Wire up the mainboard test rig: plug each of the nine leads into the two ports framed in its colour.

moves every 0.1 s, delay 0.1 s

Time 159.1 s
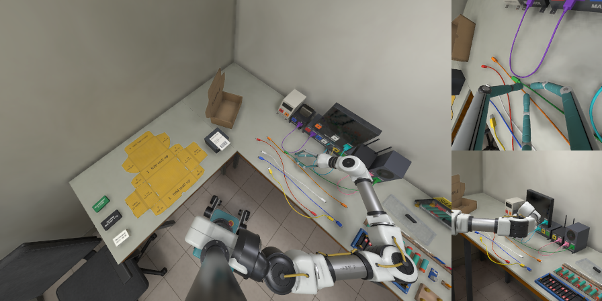C568 R612724331456579543556562445016t500486699i513507699m488507699e636654211

R492513503499497500500t500501500i499500500m501499500
R495513501t500497501i503502502m497502502
R496512501t500499501i503501502m498501502
R498508500t500504501i497498501m503498501
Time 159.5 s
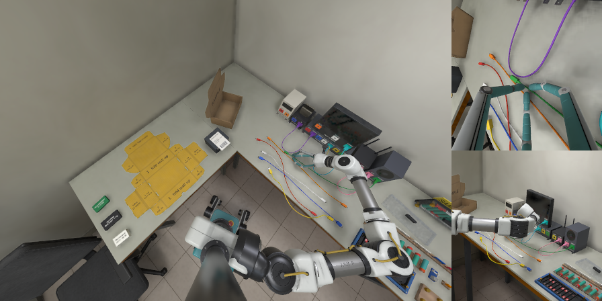C568 R610729332455579542558561446013t500487699i511506699m489506699e636655213

R498505499m504498500
Rt500505500i496499500m504499500
R499503499t500506500i496499501m504499501
R499503500t500506500i496500501m504500501
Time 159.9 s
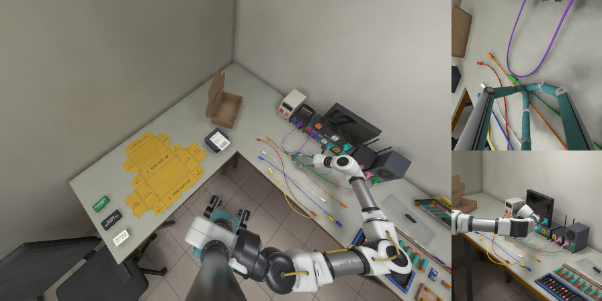C568 R610730332455579542558561446001t500493700i507502699m493501699e636656213

R500503499t500507499i495500500m505499500
R504503495t500509499i494499500m507499500
R509502490499501500500
R515501484499507499500i493499499m508499499
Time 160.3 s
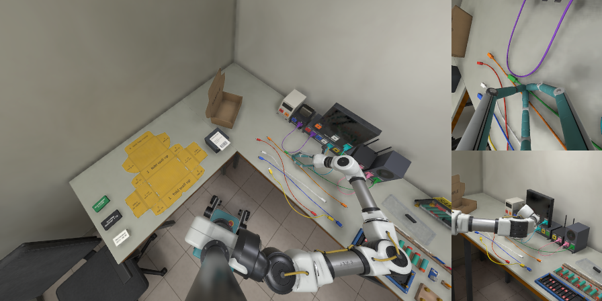C568 R612729331455579542558562446000t500493703i506500701m494500701e637656212

R519499480498514499500t500513495i490498496m510498496
R519499479498520498500t500519492i482493492m518493492
R517499479498523498500t500525489i475489488m525489487
R515499480499524499500i475487487m526487487
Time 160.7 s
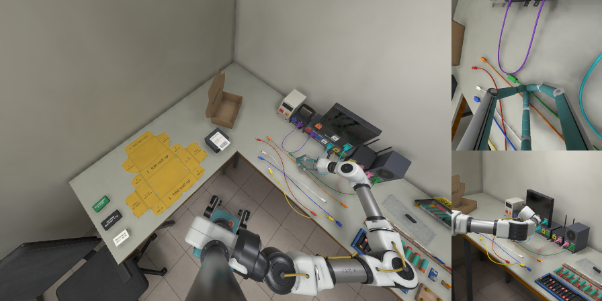C568 R618729325465580548547560435000t500495701i505501700m495501701e637655202

R514499480499525499500i475487488
R514499480501525500500
R514499481501523500500
R513500482502519501500
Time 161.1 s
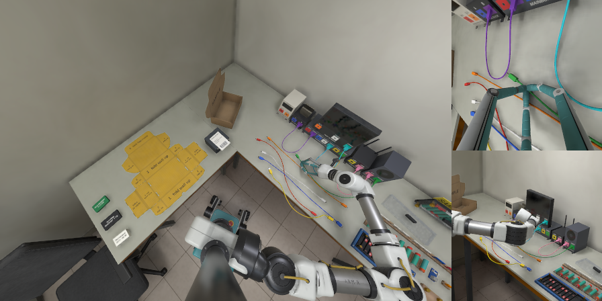C568 R624729320479580556528560425000t500496701i505502700m495501701e635654191

R511500485502514501500i476487488
R506500490501509500500t500514493i483492491m517491491
Rt500499496i498500496m502500496
Rt500489499i508506499m492506499
